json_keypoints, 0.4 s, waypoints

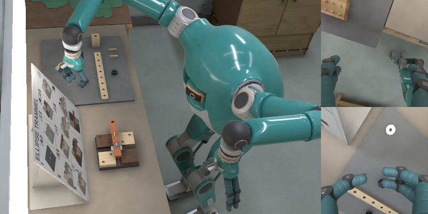R 539 -255 72, -1 2 -100, 41 -91 -2, 24, tips 0 -21 130, 12 20 131, -12 20 131. L 353 463 239, 0 0 -100, 0 -100 0, 126, tips 0 75 145, 12 -74 147, -12 -74 147. Base. Camera 929 986 1339, -37 -57 -73, -89 46 9
{"right": {"points": [540.3, -257.3, 192.2, 529.8, -235.1, 72.6, 548.1, -275.5, 71.8], "thumb": [0.0, -21.1, 129.7], "index": [11.5, 20.4, 130.6], "middle": [-11.5, 20.2, 131.0]}, "left": {"points": [352.7, 462.6, 358.7, 352.8, 389.8, 238.6, 352.8, 535.9, 238.8], "thumb": [0.0, 75.1, 145.5], "index": [11.5, -74.0, 146.5], "middle": [-11.5, -74.1, 146.5]}, "base": [0.0, 0.0, 0.000]}

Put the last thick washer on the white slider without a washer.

{"right": {"points": [617.5, -261.6, 167.9, 611.6, -238.2, 48.3, 623.1, -281.3, 47.6], "thumb": [0.0, -20.4, 129.7], "index": [11.5, 20.5, 130.5], "middle": [-11.5, 20.1, 131.1]}, "left": {"points": [352.8, 462.7, 358.1, 352.9, 389.8, 238.1, 352.8, 535.9, 238.2]}, "base": [-0.1, -0.1, 0.000]}
